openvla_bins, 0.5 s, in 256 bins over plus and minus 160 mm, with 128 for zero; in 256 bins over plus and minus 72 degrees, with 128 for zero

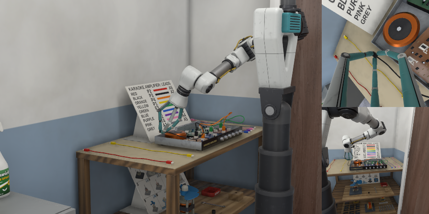R 11 107 2170, -41 83 38, 77 54 -35, 12, tips 0 -14 198, 11 5 199, -11 4 199. Base. Camera 1345, 0 -99 -15

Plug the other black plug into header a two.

134 140 132 129 130 131 0 128 128 128 128 128 128 128 128 128 128 128 128
